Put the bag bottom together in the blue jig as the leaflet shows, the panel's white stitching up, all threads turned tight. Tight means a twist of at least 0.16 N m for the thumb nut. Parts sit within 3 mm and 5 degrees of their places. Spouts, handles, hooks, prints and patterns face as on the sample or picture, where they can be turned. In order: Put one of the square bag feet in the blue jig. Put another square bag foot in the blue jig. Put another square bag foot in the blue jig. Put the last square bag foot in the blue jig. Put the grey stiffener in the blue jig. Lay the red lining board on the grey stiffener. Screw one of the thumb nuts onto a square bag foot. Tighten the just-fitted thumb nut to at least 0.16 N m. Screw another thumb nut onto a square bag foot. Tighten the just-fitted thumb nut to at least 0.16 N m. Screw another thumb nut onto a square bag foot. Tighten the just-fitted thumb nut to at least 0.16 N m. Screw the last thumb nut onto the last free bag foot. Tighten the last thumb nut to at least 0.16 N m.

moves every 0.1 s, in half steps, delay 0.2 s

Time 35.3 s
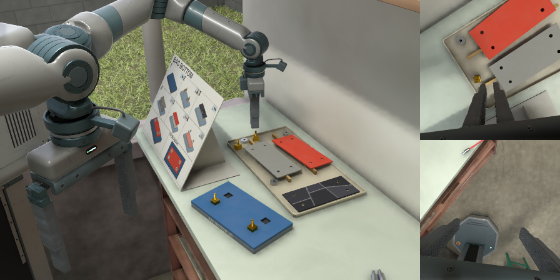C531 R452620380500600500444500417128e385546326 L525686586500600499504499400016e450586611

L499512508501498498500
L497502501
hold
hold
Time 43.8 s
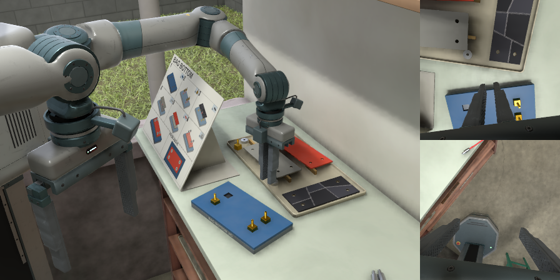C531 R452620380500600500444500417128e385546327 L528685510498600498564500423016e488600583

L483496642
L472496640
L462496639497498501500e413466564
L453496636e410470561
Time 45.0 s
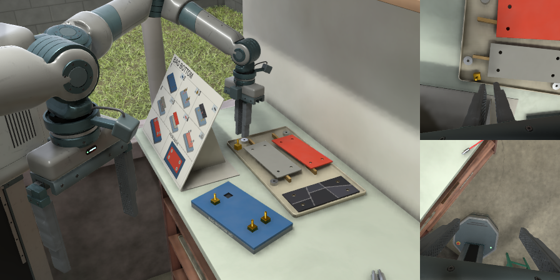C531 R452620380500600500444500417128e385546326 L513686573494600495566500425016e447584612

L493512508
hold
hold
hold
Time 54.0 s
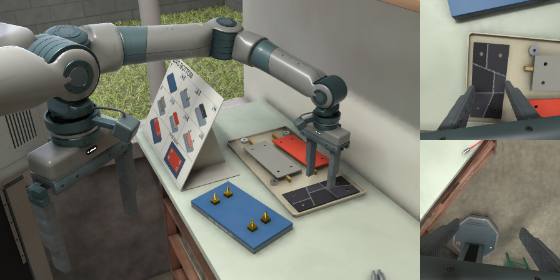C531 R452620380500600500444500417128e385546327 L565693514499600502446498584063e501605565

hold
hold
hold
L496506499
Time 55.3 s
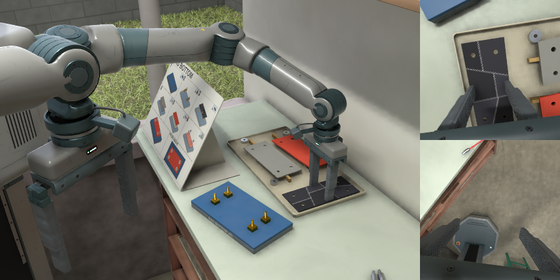C531 R452620380500600500444500417128e385546327 L566702514500600500460500592063e501607563

L494494506
L497488503500498500528
L498486499
hold
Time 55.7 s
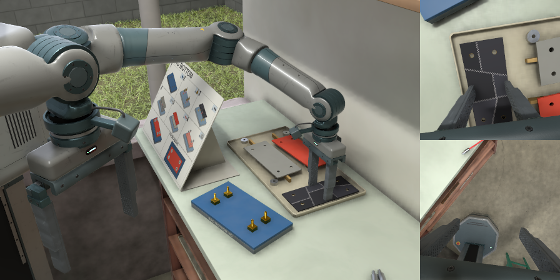C531 R452620380500600500444500417128e385546327 L565702515500600500461500592063e501607564

hold
hold
hold
hold
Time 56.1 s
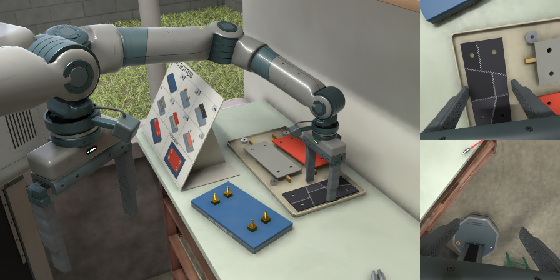C531 R452620380500600500444500417128e385546327 L565701515500600500460500592091e500607565

hold
L497496497500500500472
hold
L499498496
L499498496
L499502496501502498500
L499504497
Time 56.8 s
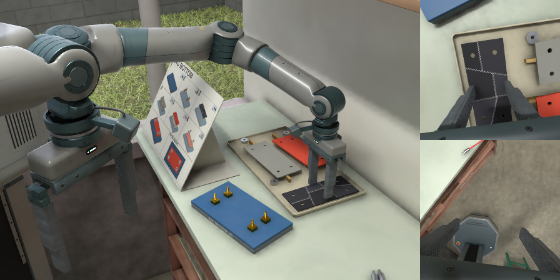C531 R452620380500600500444500417128e385546327 L565701515500600500460500592063e501607564

L498506499
L498506499
L495504503
L494502504
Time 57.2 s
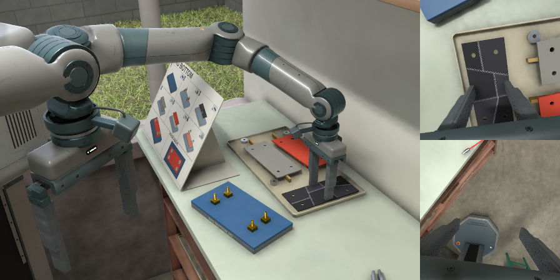C531 R452620380500600500444500417128e385546327 L565702515500600500460500592063e501607564

L493500508
L492500510
L492500512
L492500510
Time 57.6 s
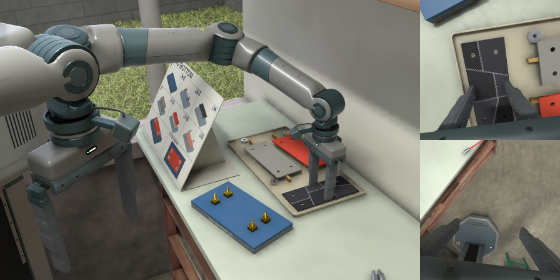C531 R452620380500600500444500417128e385546327 L565702515501600500461500592063e501607564

L494498506
L497494503
L498490499
L499488497500500500528
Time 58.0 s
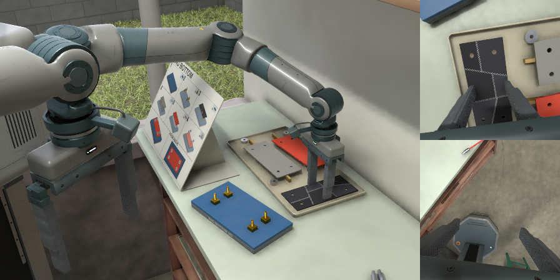C531 R452620380500600500444500417128e385546327 L565702516500600500460500592063e500607565

L497488495
L497490497
hold
hold
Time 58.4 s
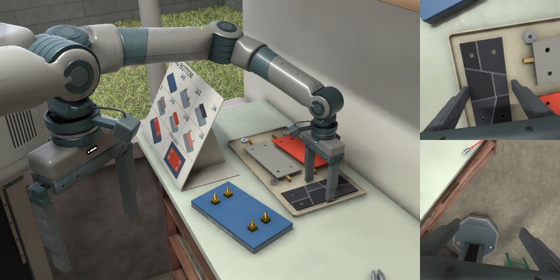C531 R452620380500600500444500417128e385546327 L565701516500600500460500592091e500607565

L498496499
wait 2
L499502497
L500506494
L500512494
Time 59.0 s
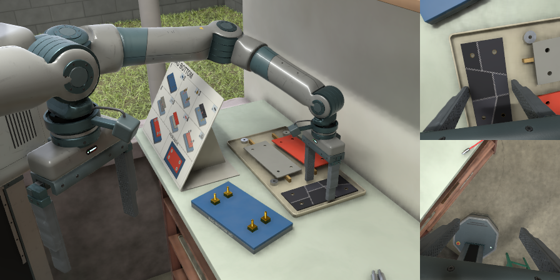C531 R452620380500600500444500417128e385546327 L565701516500600500460500592091e500607565

L499512496
L498508499
L497502501500500500497
L497498501500500500496
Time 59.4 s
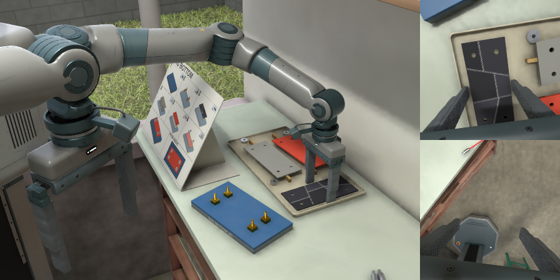C531 R452620380500600500444500417128e385546327 L565703515500600500460500592091e501608564

hold
L498496499500500500497
hold
L496498499500500500497
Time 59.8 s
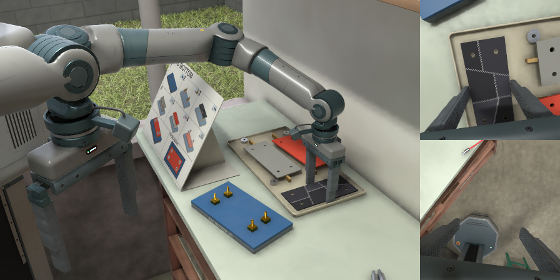C531 R452620380500600500444500417128e385546327 L565703516500600500461500592086e501608564

hold
hold
hold
L497484501
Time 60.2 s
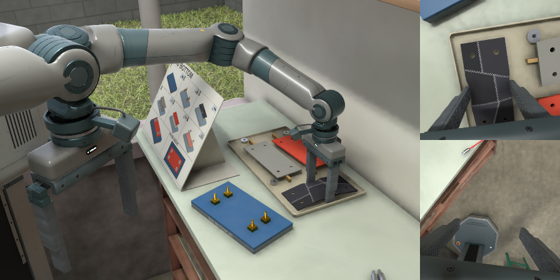C531 R452620380500600500444500417128e385546327 L565703515500600500461500592082e501608564

L497470501
L498454499
L498444499498498499500
L496438499500494500500
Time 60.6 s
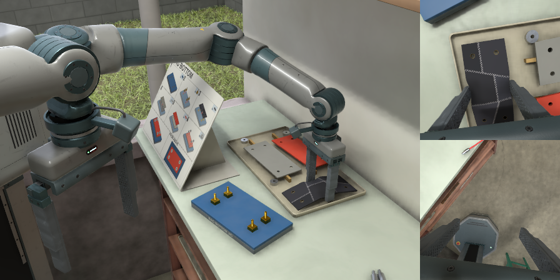C531 R452620380500600500444500417128e385546327 L565701516500600500460500592082e500607564

L496438499500486500500
L492440497500474500500
L487446496500462500500
L477452492500454500500e497480509
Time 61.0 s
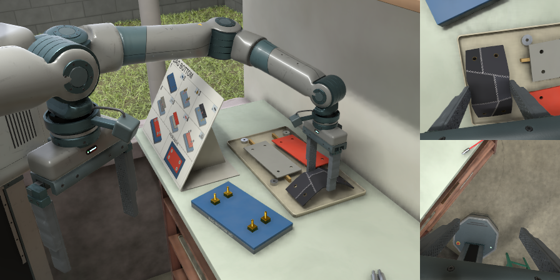C531 R452620380500600500444500417128e385546327 L565692515500600500457500590082e500604566

L470458488500450500500e497478509
L461466485500448500500e494484513
L453470482500448500500
L444476477500448500500
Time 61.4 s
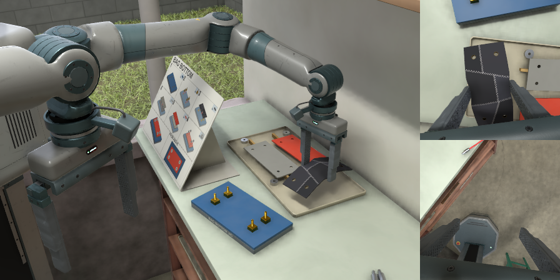C531 R452620380500600500444500417128e385546327 L562685514500600500436500577082e499601569

L437480475500450500500
L431488473500450500500
L427492474499450502500
L425496471499448502500
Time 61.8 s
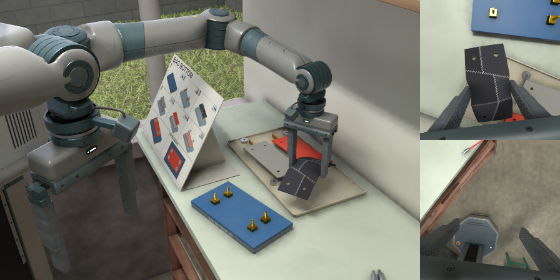C531 R452620380500600500444500417128e385546327 L554682511501600500417501556082e497600572

L427496472499448502500
L427498472499448502500
L429498472500448500500
L429498472500448500500
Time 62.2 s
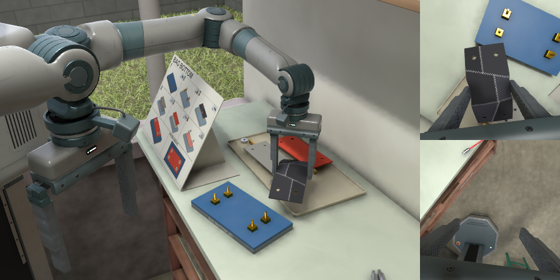C531 R452620380500600500444500417128e385546327 L543681506501600500405501530082e495599575

L429498472500448500500
L427498472499448502500
L427498472499448502500
L422498470499450502500e503496497
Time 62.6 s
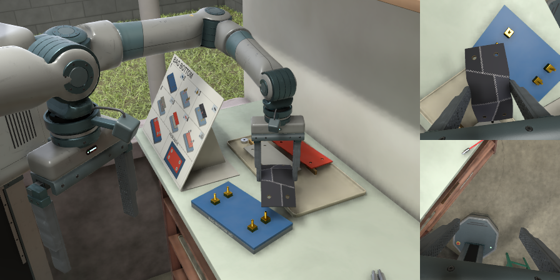C531 R452620380500600500444500417128e385546327 L532681502501600500400501502082e493600577

L416500468499450502500e503500497
L416502468500450500500e508500490
L422504470500450500500e508506490
L435508474500450500500
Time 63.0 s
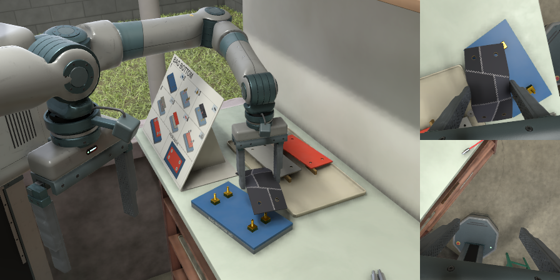C531 R452620380500600500444500417128e385546327 L520682497500600500403500475082e493600577

L447510480499450502500
L463518486499454502500
L475522492499460502500
L487528496500472500500
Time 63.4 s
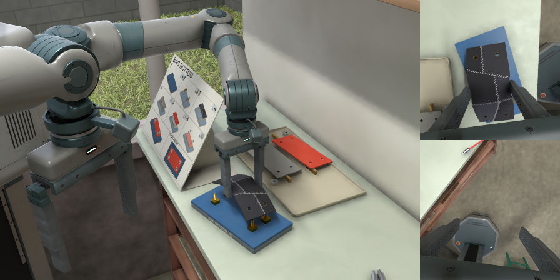C531 R452620380500600500444500417128e386546327 L510683493501600500414501449082e494601576

L492528497
L496522499
hold
hold
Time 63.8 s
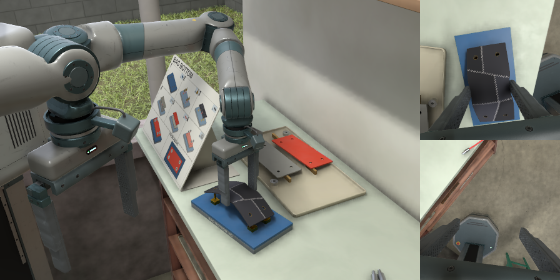C531 R452620380500600500444500417128e386546327 L508688493500600500423500437082e495603575

hold
hold
L498504499
L498510499499502502500
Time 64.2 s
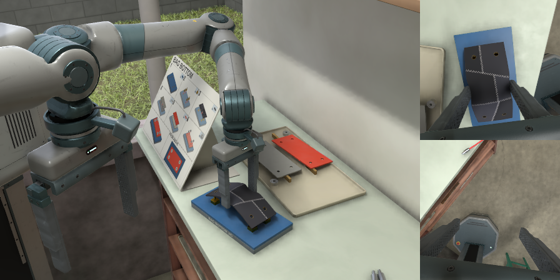C531 R452620380500600500444500417128e386546327 L508689493500600500423500436082e495603574

L498516499
L498518499
L498520499
L498520499
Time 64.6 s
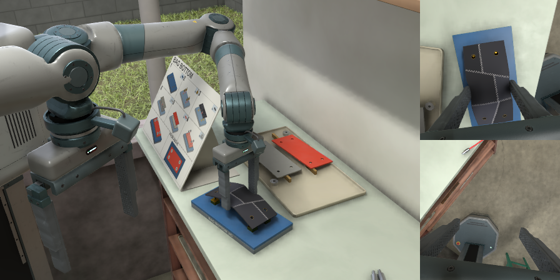C531 R452620380500600500444500417128e386546327 L508691492499600500422499437082e495604574

L496520499
L496518499
L496520499
L498520499
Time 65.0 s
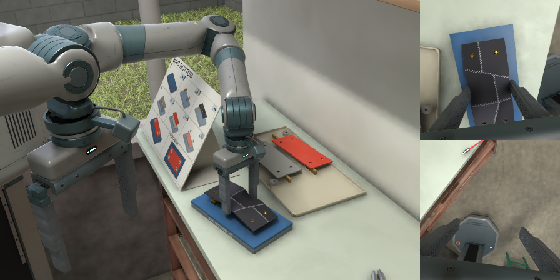C531 R452620380500600500444500417128e386546327 L508694492499600500422499437082e495605574

L498518499
L498516499
hold
L497506501
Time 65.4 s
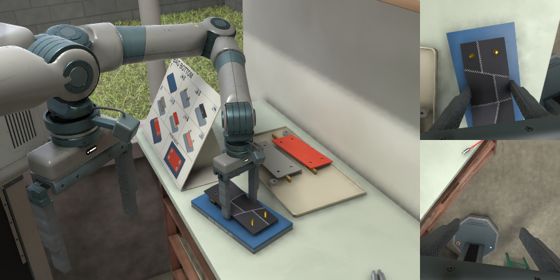C531 R452620380500600500444500417128e386546327 L508698492499600500422499437082e495606573

L497500503
L494498504
L494498504
L494498504
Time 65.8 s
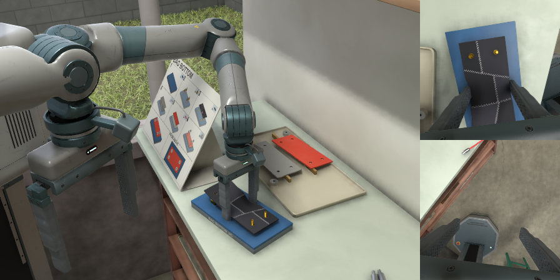C531 R452620380500600500444500417128e386546327 L508699493499600500422499437082e495607573

L495498503
hold
hold
hold
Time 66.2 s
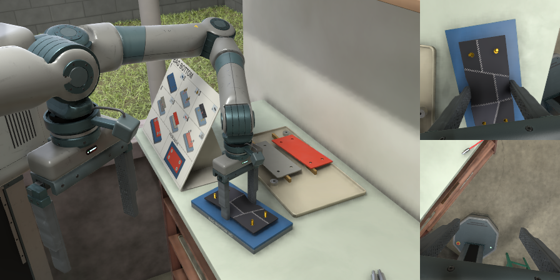C531 R452620380500600500444500417128e386546327 L507699493499600500422499437082e495607573

hold
hold
L498498499498500499505
hold
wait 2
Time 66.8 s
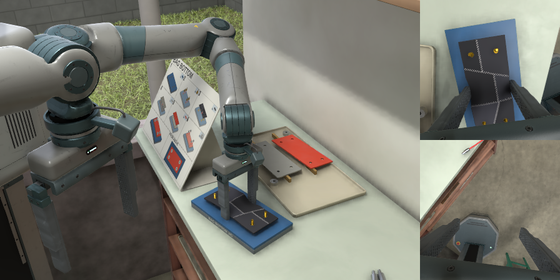C531 R452620380500600500444500417128e386546327 L507699493499600500422499437087e495607574

L496498499501500498507
hold
hold
hold
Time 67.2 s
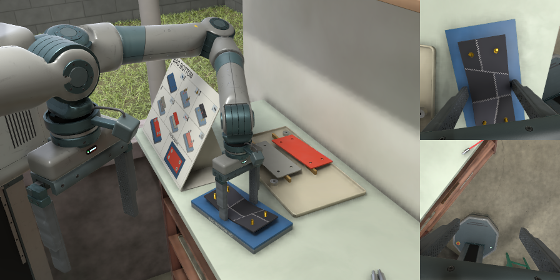C531 R452620380500600500444500417128e386546327 L507699493500600499422499437094e494607574

L498492499
L497480501
L497466501
L497454501
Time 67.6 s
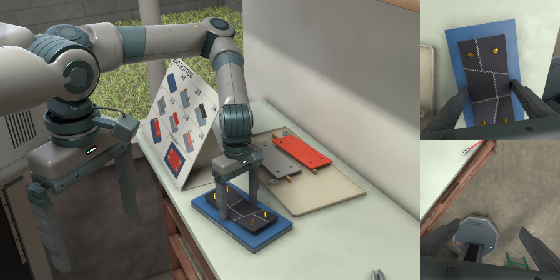C531 R452620380500600500444500417128e386546327 L507699493500600499422500437094e495607574

L504444512500502500500
L516438535500506500500
L527444566502510501500
L539458593502510501500
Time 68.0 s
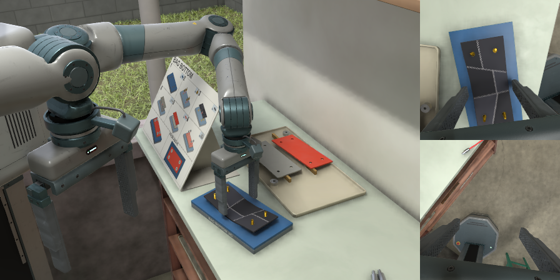C531 R452620380500600500444500417128e386546327 L507693494500600499422500437094e494605575

L547474612500510500500
L552486623500508500500
L553494625500510500500
L555496626500510500500
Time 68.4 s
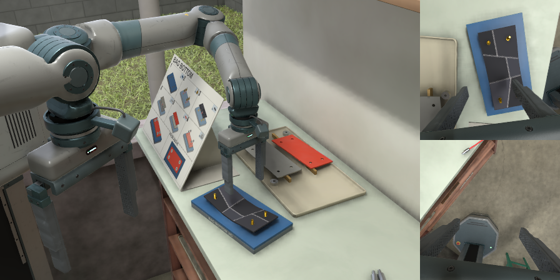C531 R452620380500600500444500417128e386546327 L513686506500600500419500441094e487600585

L555498626502510501500
L555498628503510499500
L553500627501510498500
L553502627501510498500
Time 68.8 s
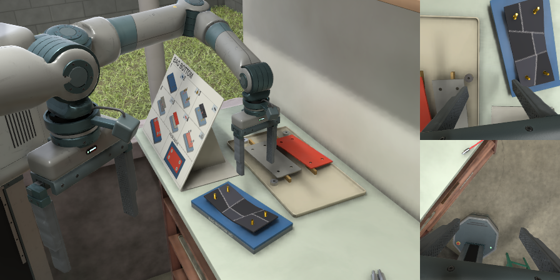C531 R452620380500600500444500417128e385546327 L522685526499600499416499446094e477595594

L550514618501508498500
L545530606503510499500
L534540581
L521540551503508499500
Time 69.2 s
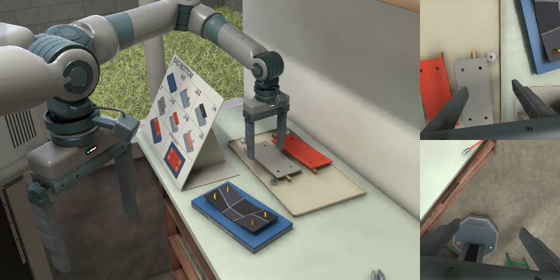C531 R452620380500600500444500417128e385546327 L531686546499600499413499450094e470592600

L508530526
L501516509
hold
hold
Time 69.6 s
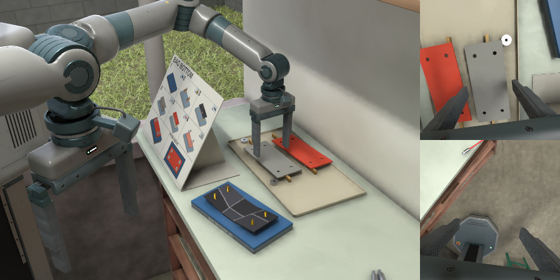C531 R452620380500600500444500417128e385546327 L535693556499600500411499454094e470593600

hold
L498506499
L498514499498500499500
L498524499
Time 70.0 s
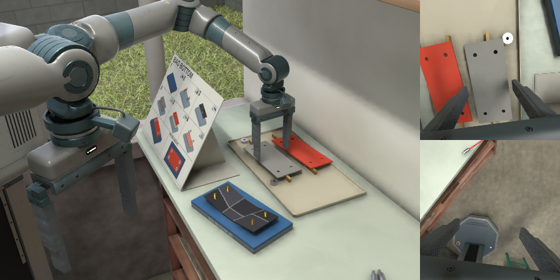C531 R452620380500600500444500417128e385546326 L535694557499600501411500455094e470593600

L496528499
L496528499
L496526499501500498500
L498516499
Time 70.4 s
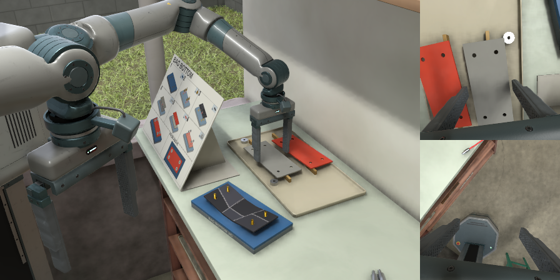C531 R452620380500600500444500417128e385546327 L535698556499600500411499455094e471593599

hold
hold
L498498499
L498498499500500500495
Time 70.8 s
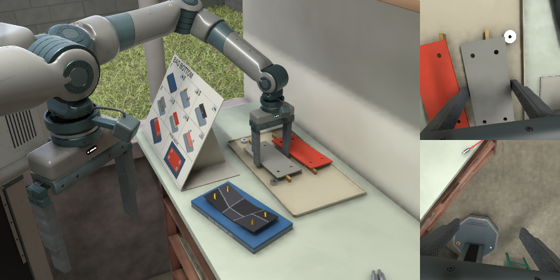C531 R452620380500600500444500417128e385546327 L535701556500600500411500455094e472594598

hold
L498498499500500500492
hold
hold
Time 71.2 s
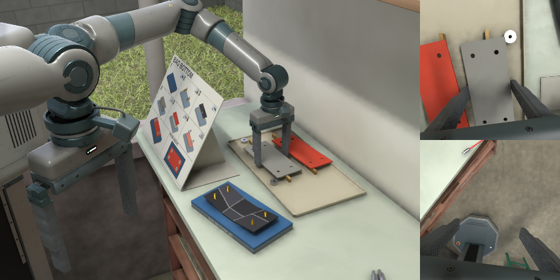C531 R452620380500600500444500417128e385546327 L535701556500600500411500455085e472594598

hold
L498486499500500500494
L498474499
L496454499
L494440494500498500500
L485426476500494500500
